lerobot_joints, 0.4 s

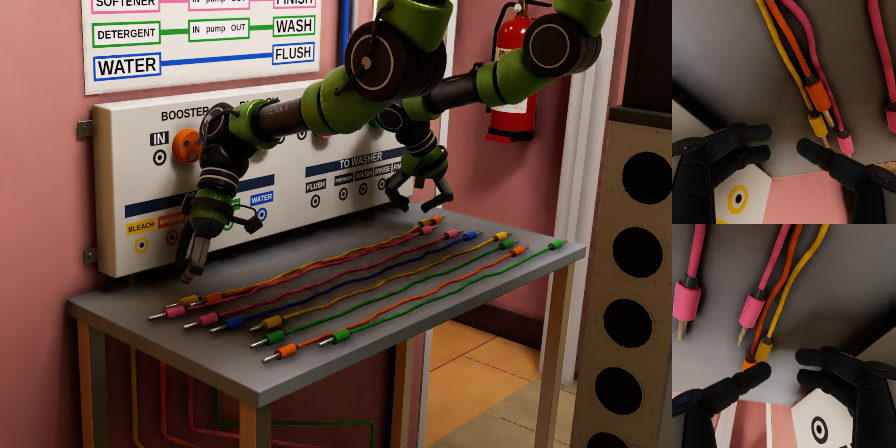R joints -4 11 61 -32 -93 -22, 511 -281 36, 29 -19 -94, 78 61 12, 23, tips 0 -21 130, 12 19 130, -12 19 130. L joints 0 11 61 -32 -91 -25, 515 304 36, 29 19 -94, -78 61 -12, 24, tips 0 21 130, 12 -20 130, -12 -20 130. Torso joints 816. Base. Camera -532 1157 530, 63 -72 -29, -75 -66 4
{"right_j1.pos": -3.6, "right_j2.pos": 10.7, "right_j3.pos": 61.1, "right_j4.pos": -31.5, "right_j5.pos": -92.9, "right_j6.pos": -21.9, "right_grip.pos": 19, "right_thumb_x.pos": 0.0, "right_thumb_y.pos": -21.1, "right_thumb_z.pos": 129.8, "right_index_x.pos": 11.5, "right_index_y.pos": 19.4, "right_index_z.pos": 130.5, "right_middle_x.pos": -11.5, "right_middle_y.pos": 19.4, "right_middle_z.pos": 130.5, "left_j1.pos": -0.2, "left_j2.pos": 11.2, "left_j3.pos": 60.6, "left_j4.pos": -32.4, "left_j5.pos": -90.7, "left_j6.pos": -24.9, "left_grip.pos": 19, "left_thumb_x.pos": 0.0, "left_thumb_y.pos": 20.8, "left_thumb_z.pos": 129.7, "left_index_x.pos": 11.5, "left_index_y.pos": -20.0, "left_index_z.pos": 130.5, "left_middle_x.pos": -11.5, "left_middle_y.pos": -20.0, "left_middle_z.pos": 130.5, "t1.pos": 815.9, "forward.pos": 0.0, "left.pos": 0.0, "turn_left.pos": 0.0}

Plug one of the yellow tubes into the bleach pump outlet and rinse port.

{"right_j1.pos": -3.5, "right_j2.pos": 11.0, "right_j3.pos": 60.8, "right_j4.pos": -30.7, "right_j5.pos": -93.9, "right_j6.pos": -20.1, "right_grip.pos": 21, "right_thumb_x.pos": 0.0, "right_thumb_y.pos": -21.7, "right_thumb_z.pos": 129.6, "right_index_x.pos": 11.5, "right_index_y.pos": 21.4, "right_index_z.pos": 130.5, "right_middle_x.pos": -11.5, "right_middle_y.pos": 21.4, "right_middle_z.pos": 130.5, "left_j1.pos": -0.1, "left_j2.pos": 11.3, "left_j3.pos": 60.3, "left_j4.pos": -31.3, "left_j5.pos": -92.3, "left_j6.pos": -22.2, "left_grip.pos": 20, "left_thumb_x.pos": 0.0, "left_thumb_y.pos": 21.8, "left_thumb_z.pos": 129.7, "left_index_x.pos": 11.5, "left_index_y.pos": -20.8, "left_index_z.pos": 130.6, "left_middle_x.pos": -11.5, "left_middle_y.pos": -20.8, "left_middle_z.pos": 130.6, "t1.pos": 815.9, "forward.pos": 0.2, "left.pos": 0.2, "turn_left.pos": 0.0}
